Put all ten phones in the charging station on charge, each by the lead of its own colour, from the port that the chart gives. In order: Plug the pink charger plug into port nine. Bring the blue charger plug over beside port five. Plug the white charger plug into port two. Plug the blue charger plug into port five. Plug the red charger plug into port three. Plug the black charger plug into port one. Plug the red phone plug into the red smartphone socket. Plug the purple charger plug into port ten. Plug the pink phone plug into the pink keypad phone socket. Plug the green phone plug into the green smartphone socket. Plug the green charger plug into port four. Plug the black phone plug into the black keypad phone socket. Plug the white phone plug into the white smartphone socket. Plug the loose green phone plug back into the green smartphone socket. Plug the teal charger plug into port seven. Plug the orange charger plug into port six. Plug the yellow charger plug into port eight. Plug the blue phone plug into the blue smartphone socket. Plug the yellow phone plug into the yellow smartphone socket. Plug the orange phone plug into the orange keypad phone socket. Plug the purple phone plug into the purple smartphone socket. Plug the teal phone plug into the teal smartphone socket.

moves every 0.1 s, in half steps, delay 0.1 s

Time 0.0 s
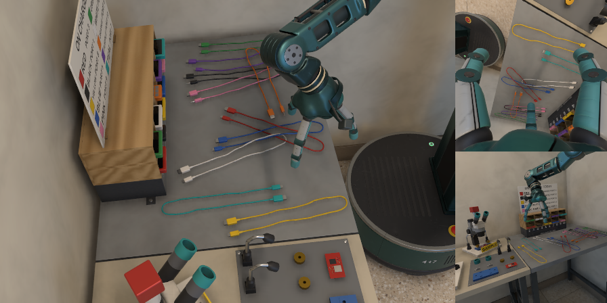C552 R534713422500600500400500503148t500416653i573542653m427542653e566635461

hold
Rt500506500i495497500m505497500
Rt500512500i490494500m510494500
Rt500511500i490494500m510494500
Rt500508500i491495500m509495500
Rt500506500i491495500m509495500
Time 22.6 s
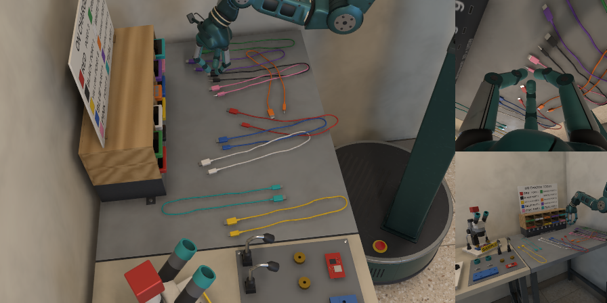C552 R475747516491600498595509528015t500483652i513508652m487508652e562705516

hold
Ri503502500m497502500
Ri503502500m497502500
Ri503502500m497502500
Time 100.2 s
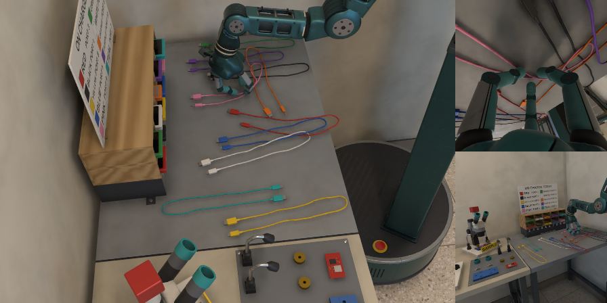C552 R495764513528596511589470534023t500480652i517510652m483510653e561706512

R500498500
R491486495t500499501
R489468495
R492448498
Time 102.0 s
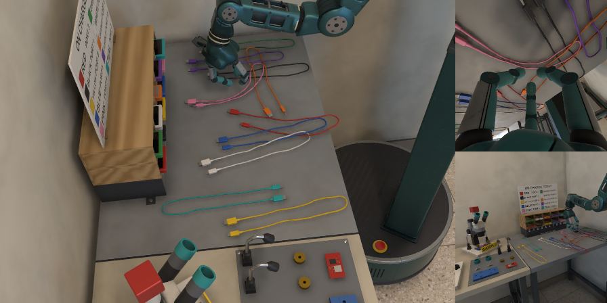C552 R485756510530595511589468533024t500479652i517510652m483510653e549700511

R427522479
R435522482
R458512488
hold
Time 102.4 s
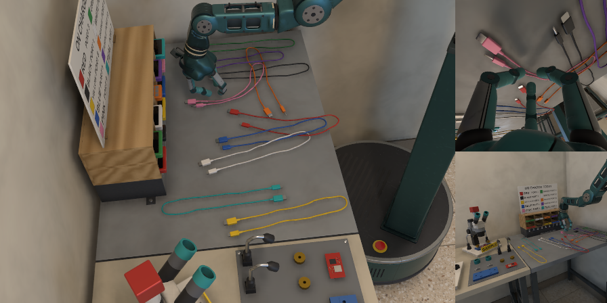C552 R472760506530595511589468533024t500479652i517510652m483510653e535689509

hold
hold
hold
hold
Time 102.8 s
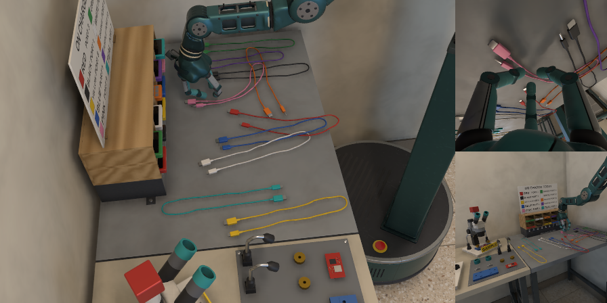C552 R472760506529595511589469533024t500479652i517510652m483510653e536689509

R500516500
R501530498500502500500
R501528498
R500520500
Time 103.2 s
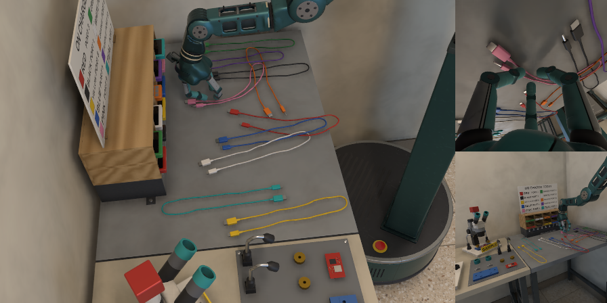C552 R472764506529595511589469533024t500479652i517510652m483510653e535688509

R502512507
R508508515
R514506518t500497502
R515506521
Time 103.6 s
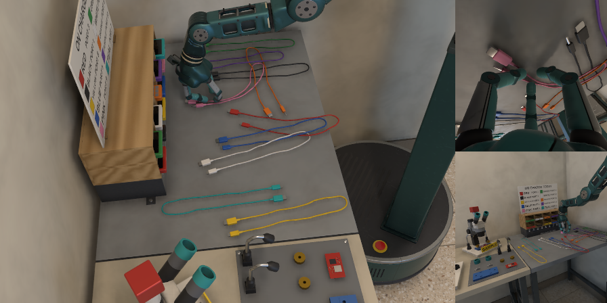C552 R472765507528595510590470533022t500482651i517510652m483510653e536689510

R517508521t500497502
R518508524501500498500t500497502
R522508525
R522508525t500497502
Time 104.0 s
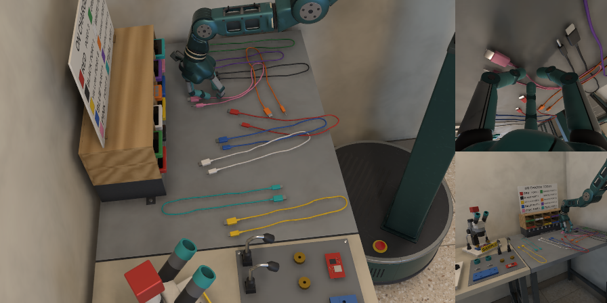C552 R474765510527596510590471533023t500481652i517510652m483510653e539693512

R525508522t500497502
R526510520
R529510516
R531510515
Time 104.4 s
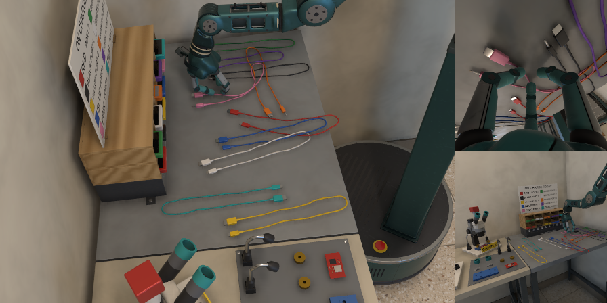C552 R477764514527596510590471533024t500479653i517510652m483510653e544696513

R532512511
R531512507
R532512503
R535512502t500500501
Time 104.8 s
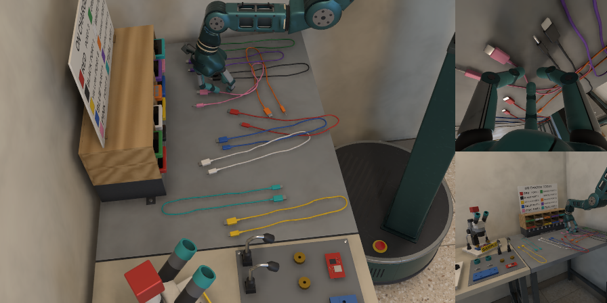C552 R482764516527596510590472533024t500478653i517510652m483510653e549700514

R535512502t500501500
R531512500
R518510501
R502504501
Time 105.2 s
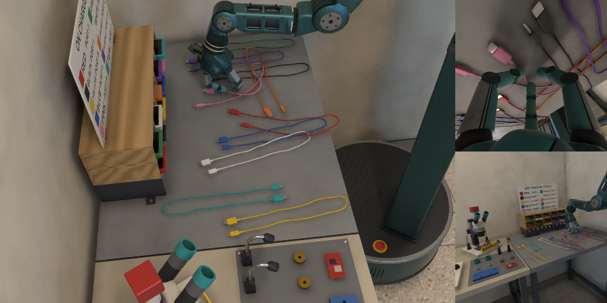C552 R486764516527596510590471533023t500480653i517510652m483510653e552702514

R494490500t500499500
R492472500
R494440500
R498420501
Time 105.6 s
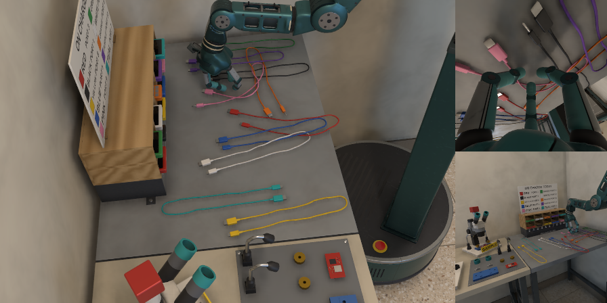C552 R485758515529595510589470533024t500479653i517510652m483510653e550701514

R502442501t500501500
R502478501
hold
hold
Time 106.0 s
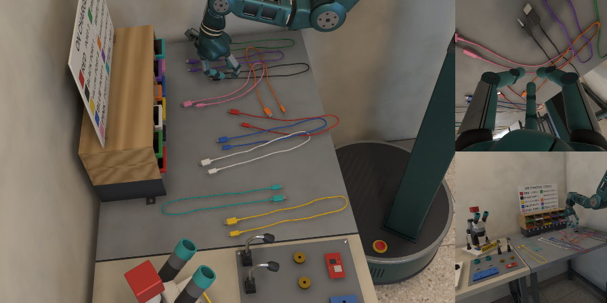C552 R485751516529595511589470533023t500480653i517510652m483510653e550700514

hold
hold
hold
hold
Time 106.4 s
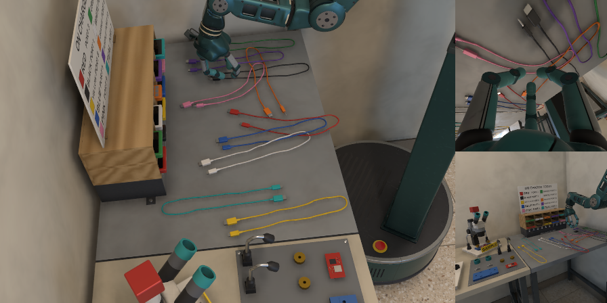C552 R485751516529595511589469533023t500480653i517510652m483510653e549700514

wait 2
Rt500503500i498499500m502499500
Rt500505500i496497500m505497500
Rt500505500
Rt500505500i495497500m505497500
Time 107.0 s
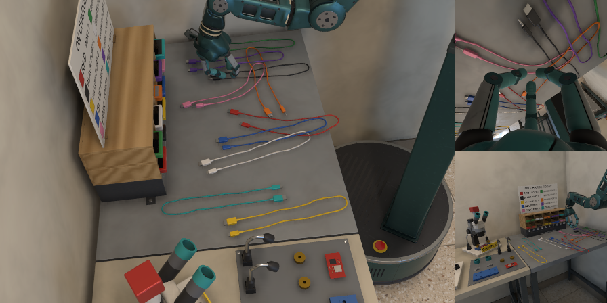C552 R485751516529595511589469533015t500484653i514508653m486508653e549700514

Rt500505500i495497500m505497500
Rt500501499i498499499m502499499
Rt500505498i494497497m506496497
Rt500502499i498499499m502499499
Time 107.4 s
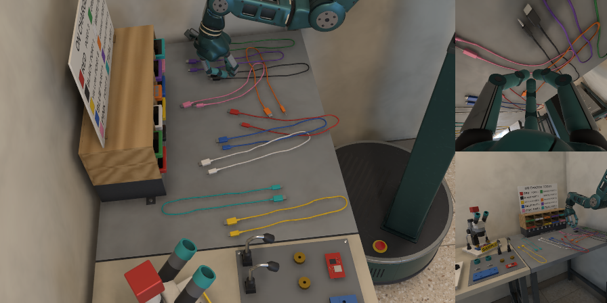C552 R485751516529595511589469533003t500490651i508505651m492505651e549700514

Rt500505499i495497498m505497498
Rt500506497i492495495m508495495
Rt500508496i490494494m510494494
Rt500498501i502501502m498501502
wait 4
R500498500e498506499
Re498512499
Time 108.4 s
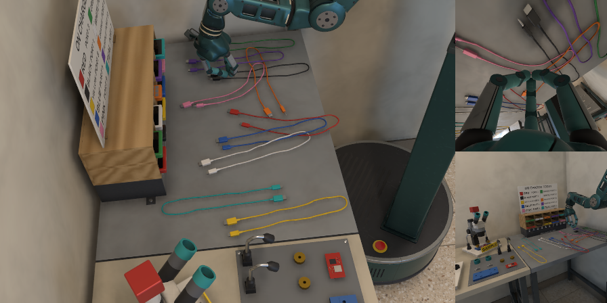C552 R485751516529595511589469533003t500490652i509505652m491505653e549700514

Re496520501
Re494526500
Re492530500
Re492530500
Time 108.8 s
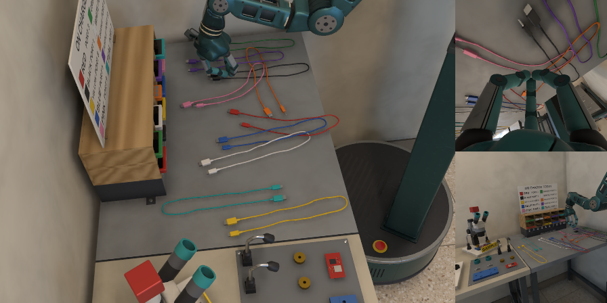C552 R485751516529595511589470533003t500490652i509505652m491505653e548706514

Re492528500
R500500500e492524500
Re494518500
hold
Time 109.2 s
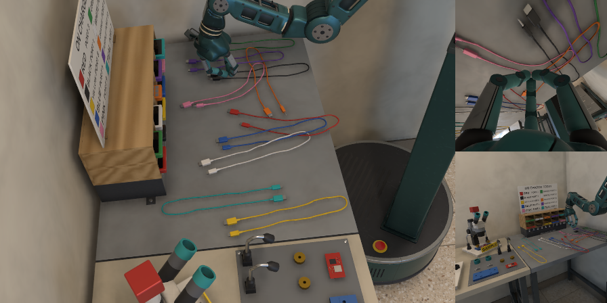C552 R485751516529595511589470533003t500490652i509505652m491505653e547711514

hold
hold
R500502500
hold
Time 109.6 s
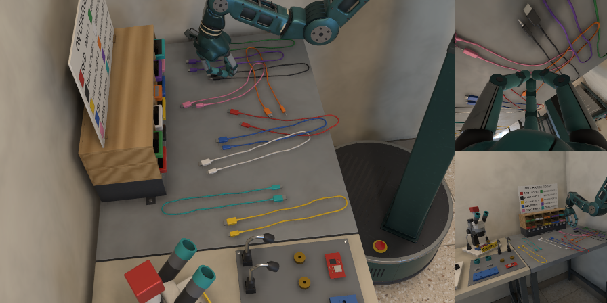C552 R485751516529595511589469533003t500490652i509505652m491505653e547711514

hold
R489500495500494500500
R473498486502484499500
R466496482503466497500
R471496486505448497500
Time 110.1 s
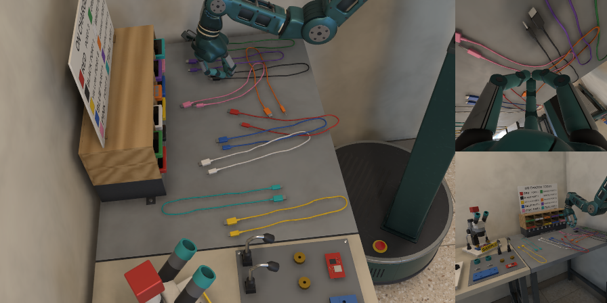C552 R481750514529595514586468540003t500490652i509505652m491505653e542708512

R480498488506438502500
R488498490504434507500
R490498493503434513500
R490498493503436518500
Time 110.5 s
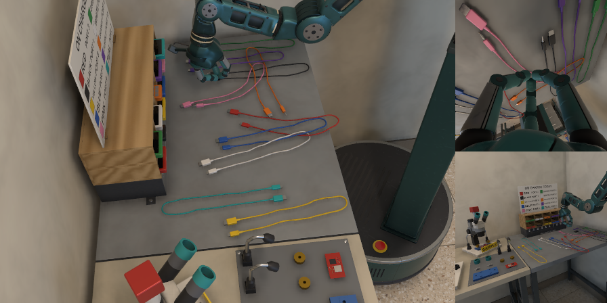C552 R477750512516595528561468573003t500490652i509505652m491505653e542708511

R490500493503436518500
R490500493503438518500
R491500495503438519500
R491500495502436521500
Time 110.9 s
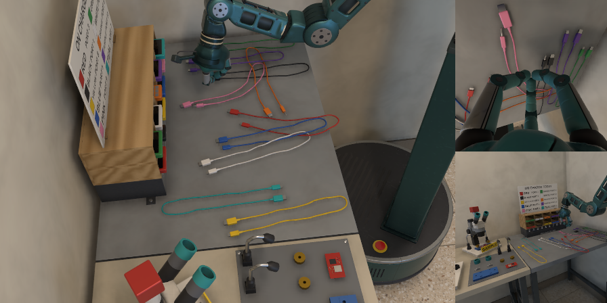C552 R474750510489594532526471592003t500490652i509505652m491505653e548712511

R490500497502436521500
R490500497502438521500
R488500497502438521500
R487502496502438523500
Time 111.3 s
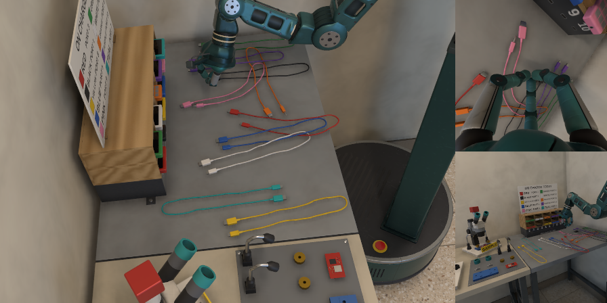C552 R471750509461590522486471595003t500490652i509505652m491505653e554715513

R487502496500438523500
R485502496498438522500
R483502495493438523500
R481502495490438522500
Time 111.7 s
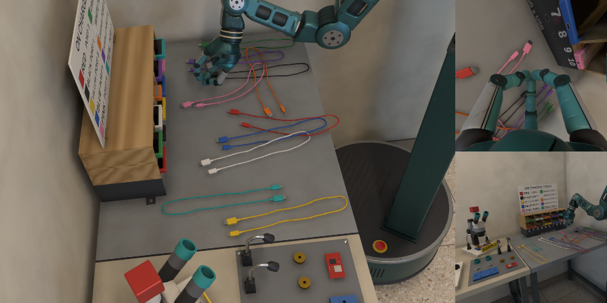C552 R468750508442581498451466580003t500490652i509505652m491505653e555716517

R476508495489446518500
R473516492488458511500
R479516494492474506500
R491508495
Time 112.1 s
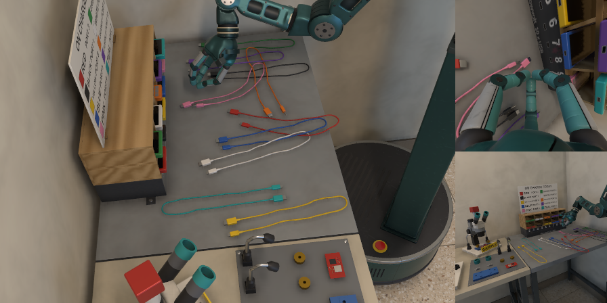C552 R463752505439573470429466561003t500490652i509505652m491505653e549712521

R500502500500498500500
hold
Rt500498500i502501500m497502500
R500500500t500496500i503502500
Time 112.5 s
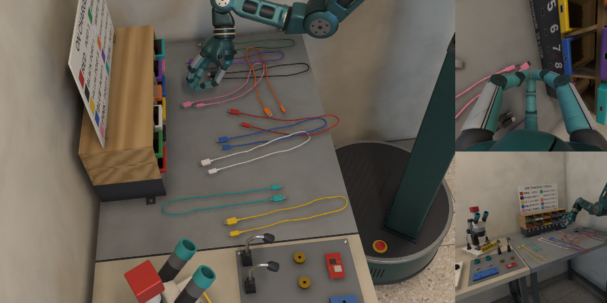C552 R462752505439573468428465560004t500489652i509505652m491505653e549712522

hold
Rt500496500i503502500m497502500
Rt500496500i503502500
Rt500496499i503502500m497502500
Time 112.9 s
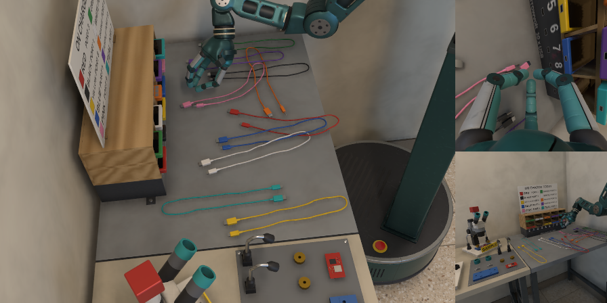C552 R462752505439573468428465560012t500485652i512507652m488507653e549712521

Rt500496500m497502500
Rt500494500i502501500
Rt500495501m497502500
hold
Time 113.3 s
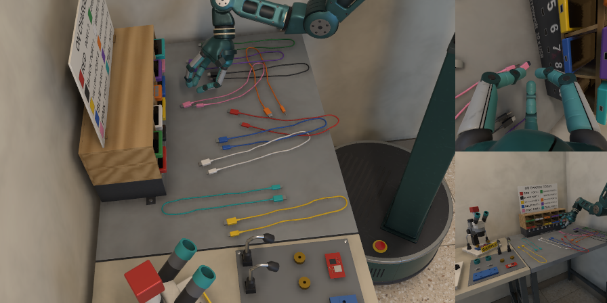C552 R462752505439573468428465560021t500479652i515509652m485509653e549712521

Rm497502499
Rm497502500
Rm497502500
hold
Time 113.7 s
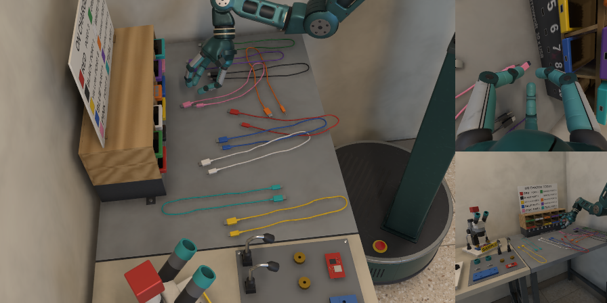C552 R462752505439573468428465560025t500477653i515509652m481511652e549712521

R491510495
R476526489500502500500
R465536486
R461540485500504500500
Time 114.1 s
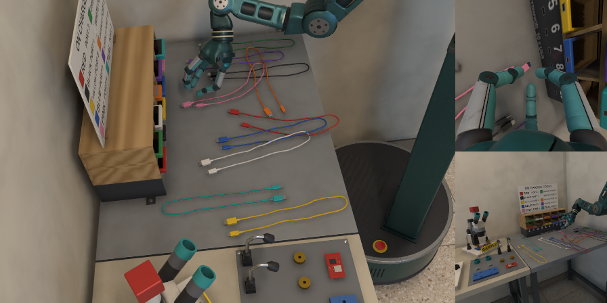C552 R459756504439573469428466560026t500477653i515509652m480512652e545710521

R470534487
R486524492
R495516496
R496514499
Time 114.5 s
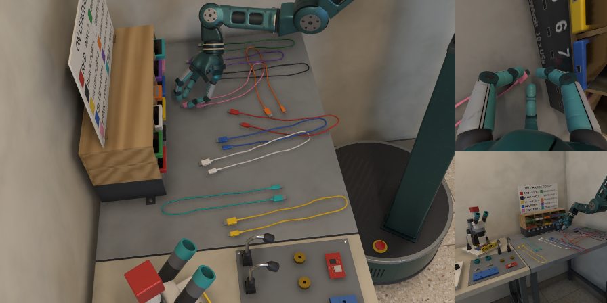C552 R454763501438573470429466562026t500477653i515509652m480512652e541707520

R498512499
R500508500
R508504502
R515502506t500499500
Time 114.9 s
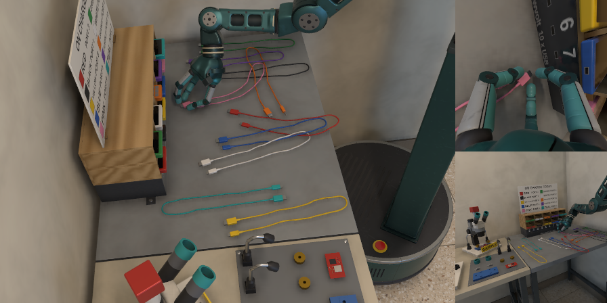C552 R454765501438573470429465562026t500477652i515509652m480512652e541707520

R515502506t500498500
R507502504t500497500
Rt500496501
hold
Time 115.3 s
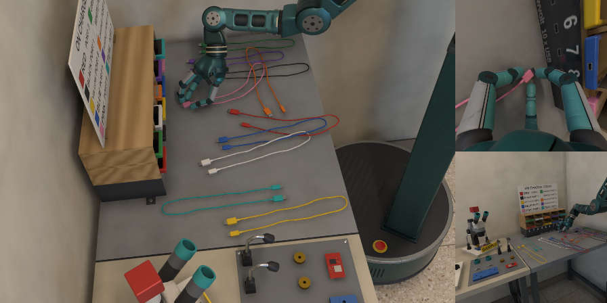C552 R455765502438573470429466562026t500477652i515509652m480512652e543708521

Rt500496502
Rt500497502
Rt500496502m502499500
R500502500t500502501
Rt500502501m502499500
Rm502499500
Rt500501501m502499500
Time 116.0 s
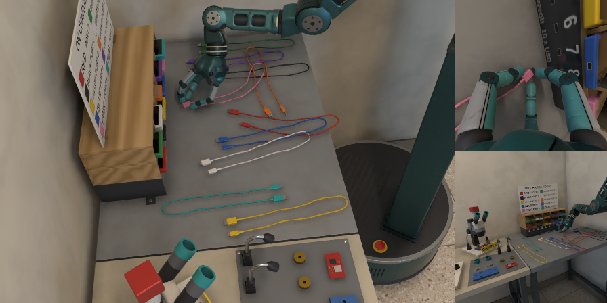C552 R456765502438573470429466562024t500479653i515509652m481511652e543708521

Rm502499500
Rt500501500m502499500
Rt500501500m502499500
Rm502499500
Rt500501501m502499500
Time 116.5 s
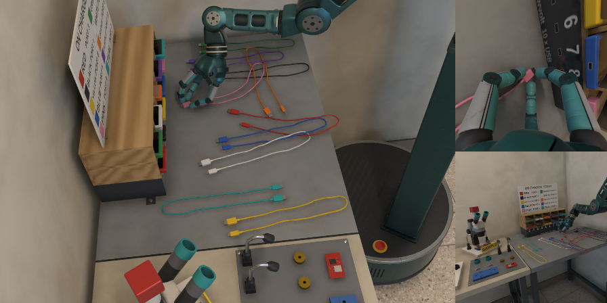C552 R456765502438573470429466562020t500481653i515509652m485509652e543708521

Rt500501501m502499500
Rm502499500
Rt500501500m503499500
Rt500502500
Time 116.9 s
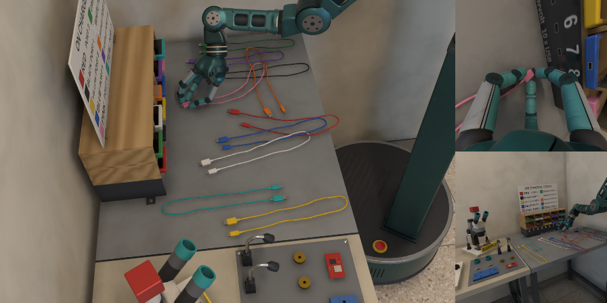C552 R456765502438573470429466562018t500482654i515509652m486508653e543708521

R503502503502506494500
R510500509502516486500t500501500m503498500
R515500513503524482500
R515502513504526480500m504498499
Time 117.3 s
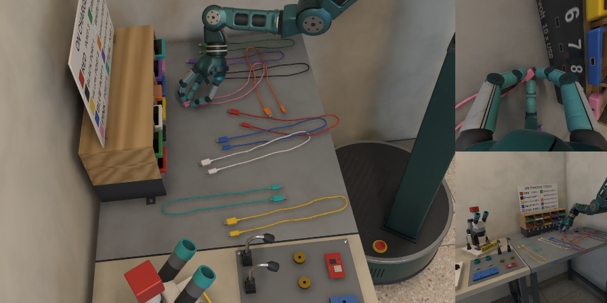C552 R457765504442578477433470568017t500483654i515509652m487507654e544709520

R515502513504524478500m503498498
R515502513504524478500m502499499
R515502515504526480500m500500499
R515502515504526480500
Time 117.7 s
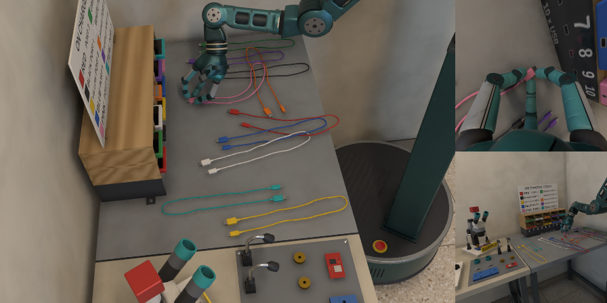C552 R460765507451586489443478579017t500482654i515509652m488507653e544709519

R517504515504526478500
R515504515504524478500
R515504515502524478500m502499499
R515504515502526478500
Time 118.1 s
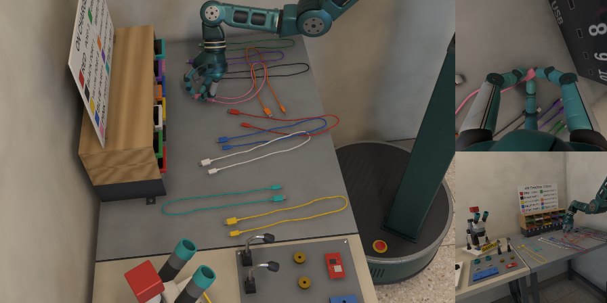C552 R464765510463593499455483588017t500483654i515509652m487507653e543708519

R509504513502520478500m503498499
R502506507501508475500m504498499
R497506503498502470500
R496508501498500470500
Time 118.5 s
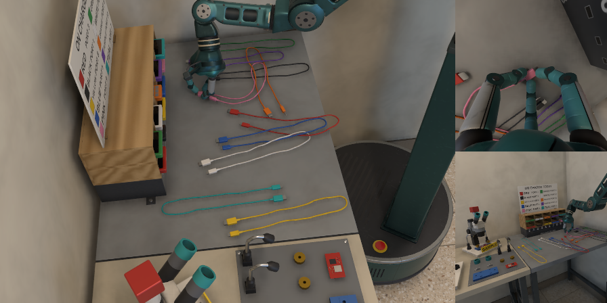C552 R465765512484599502461492592016t500483654i515509652m488507653e534700520

R498506501498498479500
R502506501499498489500m502499499
hold
Rm501500499
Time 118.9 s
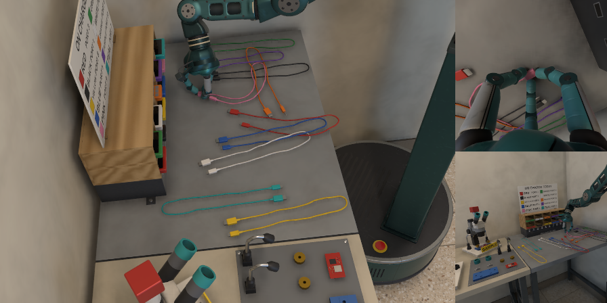C552 R465765512490600501460495592016t500482655i515509652m488507652e527692520

Rm500500499
Rm499501500
hold
Rm500500501
hold
Rm501499501
Rm502499500
hold
Rt500497499m498501500
hold
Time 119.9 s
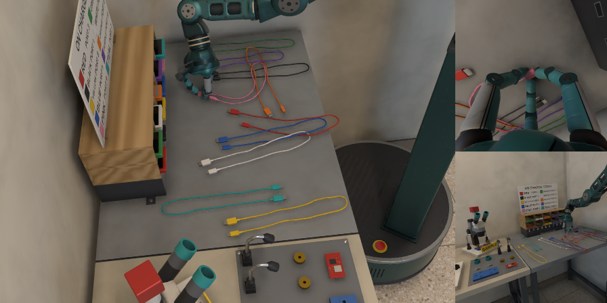C552 R465765512490600501460495592017t500481654i515509652m488507653e527692520

hold
Rt500495500m498501500
Rt500497501m498501500
Rm498501500
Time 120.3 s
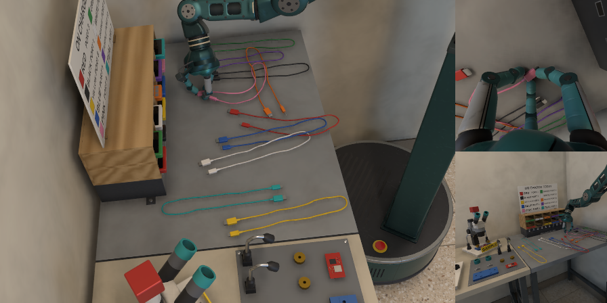C552 R465766512490600501460495591022t500477654i516509652m485508653e527692520

Ri499500500m497502500
Rt500499501
Rt500498501
hold
Rt500497501
hold
Rt500496501
hold
Rt500496500
Rt500496500
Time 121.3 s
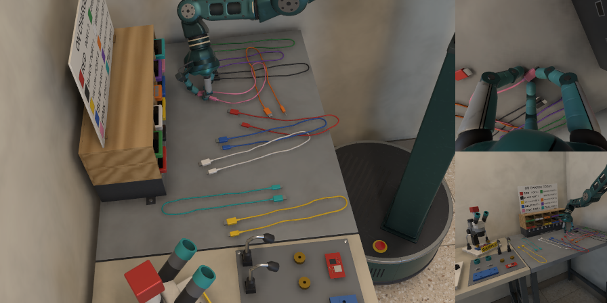C552 R465766512491600501460495592024t500477654i515509652m482510653e527692521

hold
Rt500499501
Rt500501501
Rt500503501
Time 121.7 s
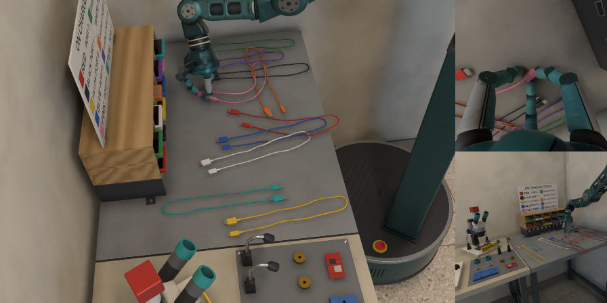C552 R465766512490600501460495591026t500474654i515509652m482510653e527692520

Rt500510499m505497499
Rt500511498
Rt500513496
Rt500513495m503498500
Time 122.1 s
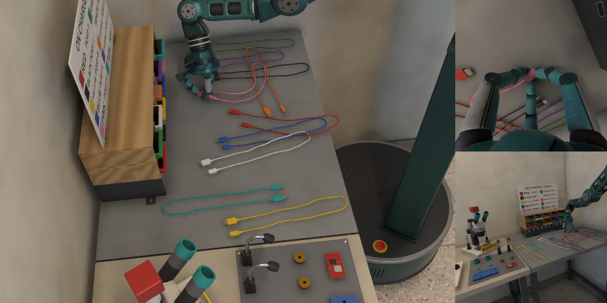C552 R465766512491600501460495591018t500482654i515509652m485508653e527692520

Rt500513493m506497499
Rt500510494m506497499
Rt500508495m507496498
Rt500507495m509495497
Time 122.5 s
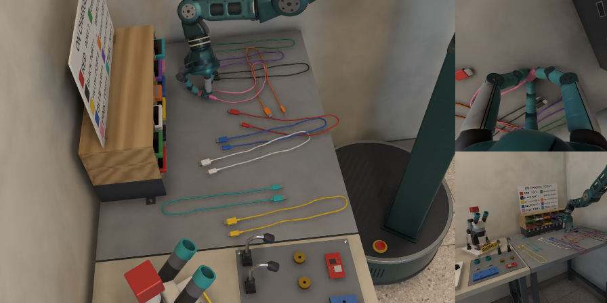C552 R465766512490600501460495591017t500485652i515509652m485509654e527692520

Rt500507495m510494495
hold
hold
hold
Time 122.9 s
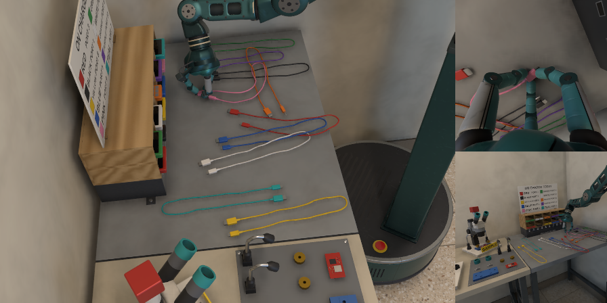C552 R465766512490600501460495591017t500483652i515509652m487508653e527692520

R500498500
R500492500
R501482498t500501501m502499498
R501472498t500501503m503498498
